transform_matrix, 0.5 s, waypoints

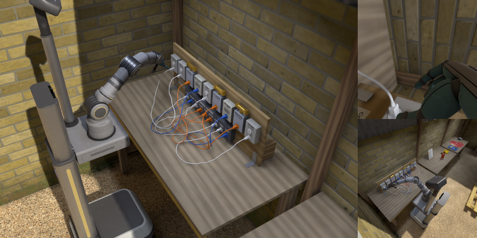R 615 329 215, 69 1 -72, -1 100 0, 31, tips 14 9 104, 13 70 105, 6 36 60. Base. Camera -239 -1375 1318, 38 68 -63, 87 -49 -1
matrix: -0.720 -0.007 0.694 0.615 -0.004 1.000 0.005 0.329 -0.694 0.001 -0.720 0.215; gripper: 0.031; thumb: 0.014 0.009 0.104; index: 0.013 0.070 0.105; middle: 0.006 0.036 0.060
base: 0.000 0.000 0.000

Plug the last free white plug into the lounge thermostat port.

matrix: -0.722 -0.007 0.692 0.546 -0.005 1.000 0.005 0.328 -0.692 0.000 -0.722 0.287; gripper: 0.034; thumb: 0.013 0.007 0.104; index: 0.013 0.071 0.105; middle: 0.006 0.037 0.061
